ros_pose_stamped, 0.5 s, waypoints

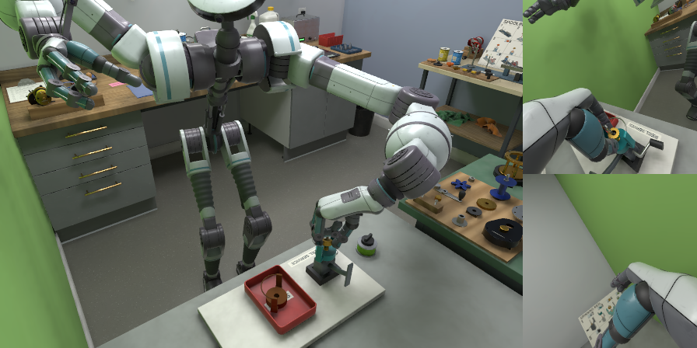R 595 -349 518, 57 73 -38, 82 -54 19, 119, tips 21 -14 152, 30 130 154, 6 130 155. L 732 47 133, -5 -11 -99, 37 92 -12, 7, tips 22 -39 153, 23 -79 155, 9 -54 84. Base. Camera 1271 -335 735, -78 31 -54, 37 93 0
right_pose: {position: {x: 0.5951, y: -0.3489, z: 0.5176}, orientation: {x: -0.707, y: -0.438, z: -0.521, w: 0.190}}
right_gripper: {position: 0.1190}
right_thumb: {thumb_x: 0.0213, thumb_y: -0.0136, thumb_z: 0.1519}
right_index: {index_x: 0.0299, index_y: 0.1296, index_z: 0.1536}
right_middle: {middle_x: 0.0058, middle_y: 0.1303, middle_z: 0.1545}
left_pose: {position: {x: 0.7321, y: 0.0470, z: 0.1325}, orientation: {x: -0.188, y: -0.980, z: 0.059, w: 0.014}}
left_gripper: {position: 0.0071}
left_thumb: {thumb_x: 0.0217, thumb_y: -0.0392, thumb_z: 0.1532}
left_index: {index_x: 0.0232, index_y: -0.0790, index_z: 0.1547}
left_middle: {middle_x: 0.0091, middle_y: -0.0542, middle_z: 0.0842}
base: {forward: 0.0000, left: 0.0000, turn_left: 0.000}

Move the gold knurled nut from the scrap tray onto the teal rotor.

right_pose: {position: {x: 0.5950, y: -0.3488, z: 0.5177}, orientation: {x: -0.707, y: -0.438, z: -0.522, w: 0.191}}
right_thumb: {thumb_x: 0.0212, thumb_y: -0.0135, thumb_z: 0.1519}
right_middle: {middle_x: 0.0057, middle_y: 0.1302, middle_z: 0.1545}
left_pose: {position: {x: 0.7316, y: 0.0476, z: 0.1281}, orientation: {x: -0.187, y: -0.980, z: 0.058, w: 0.015}}
left_gripper: {position: 0.0000}
left_thumb: {thumb_x: 0.0223, thumb_y: -0.0432, thumb_z: 0.1522}
left_index: {index_x: 0.0235, index_y: -0.0750, index_z: 0.1537}
left_middle: {middle_x: 0.0091, middle_y: -0.0543, middle_z: 0.0844}
base: {forward: 0.0000, left: -0.0001, turn_left: 0.000}
